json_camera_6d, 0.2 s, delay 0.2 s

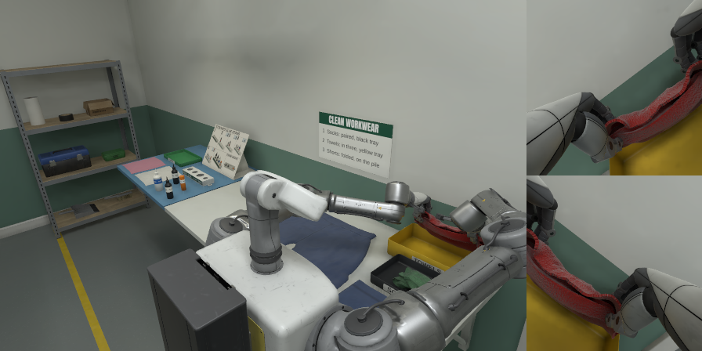R 741 220 1200, 31 79 54, 72 -56 41, 9, tips 17 41 133, 25 65 136, 6 66 136, -11 60 131. L 619 167 1344, 31 78 54, -73 56 -39, 10, tips 17 -41 132, 24 -67 135, 7 -68 136, -11 -62 131. Base. Camera 851, -6 -92 -38
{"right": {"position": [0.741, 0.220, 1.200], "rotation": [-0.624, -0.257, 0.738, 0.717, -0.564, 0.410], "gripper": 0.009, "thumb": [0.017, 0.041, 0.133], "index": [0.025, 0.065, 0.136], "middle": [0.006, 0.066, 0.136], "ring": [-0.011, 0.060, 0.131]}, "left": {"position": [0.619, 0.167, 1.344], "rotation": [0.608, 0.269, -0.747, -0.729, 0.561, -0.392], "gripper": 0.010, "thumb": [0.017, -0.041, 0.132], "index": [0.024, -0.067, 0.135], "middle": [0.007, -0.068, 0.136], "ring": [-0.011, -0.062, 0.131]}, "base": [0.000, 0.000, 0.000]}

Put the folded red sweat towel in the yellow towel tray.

{"right": {"position": [0.757, 0.245, 1.222], "rotation": [-0.623, -0.262, 0.737, 0.713, -0.577, 0.397], "gripper": 0.000, "thumb": [0.018, 0.054, 0.129], "index": [0.023, 0.054, 0.132], "middle": [0.006, 0.060, 0.133], "ring": [-0.011, 0.059, 0.131]}, "left": {"position": [0.634, 0.191, 1.367], "rotation": [0.608, 0.266, -0.748, -0.723, 0.575, -0.382], "gripper": 0.000, "thumb": [0.018, -0.053, 0.129], "index": [0.023, -0.056, 0.132], "middle": [0.007, -0.062, 0.133], "ring": [-0.011, -0.060, 0.131]}, "base": [0.000, 0.000, 0.000]}
